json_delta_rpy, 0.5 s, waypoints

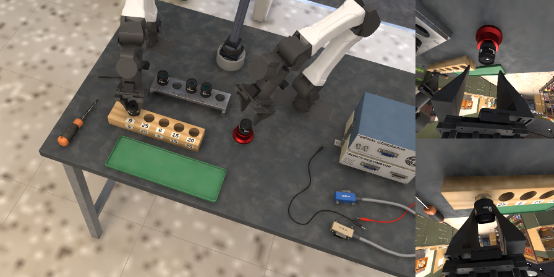R 391 -162 67, 47 19 -86, -37 93 1, 37. L 267 175 102, 49 -29 -83, 50 86 0, 60. Camera 1073 329 1181, -52 -18 -84, -43 90 8

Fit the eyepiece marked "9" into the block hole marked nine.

{"right": {"position": {"x": -1.4, "y": -0.8, "z": -10.5}, "rotation": {"roll": 1.1, "pitch": -2.6, "yaw": -0.2}, "grip": 0.36}, "left": {"position": {"x": 0.0, "y": 0.0, "z": -0.1}, "rotation": {"roll": 0.1, "pitch": 0.0, "yaw": 0.1}}}
